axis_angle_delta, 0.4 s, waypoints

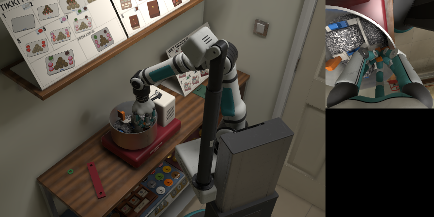R 353 286 1045, -8 -3 -100, -80 60 4, 11, tips 0 -14 146, 13 -4 146, 8 11 146, -8 11 146, -14 -5 147. Base. Camera -832 675 2286, 68 -28 -68, -37 -93 0

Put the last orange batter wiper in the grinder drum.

position: -0.1 0.0 -1.0; rotation: 0.56 -0.82 0.12 0.1; gripper: 0.0; thumb: 0.0 1.5 -1.0; index: -2.3 0.7 -1.6; middle: -1.4 -1.8 -1.5; ring: 1.3 -2.0 -1.6; little: 2.4 0.9 -1.7
base: 0.0 0.0 0.0
